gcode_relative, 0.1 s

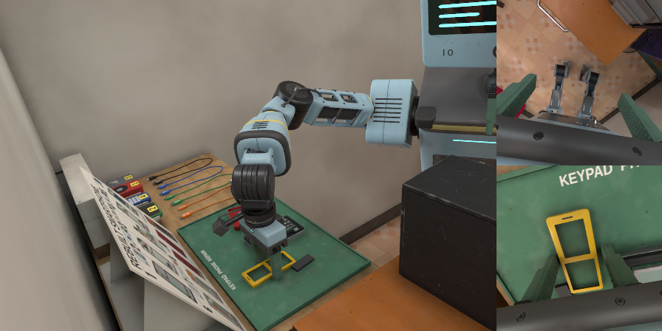R 632 -402 861, 0 1 -100, -49 -87 -1, 58. L 364 40 1093, 0 0 -100, 0 -100 0, 110. Base. Camera 1171 -60 1427, -75 -49 -45, -47 87 -15

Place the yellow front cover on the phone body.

T1 G91 G1 X0.1 Y0.2 Z-0.4 A0.0 B0.0 C0.0 S53.5
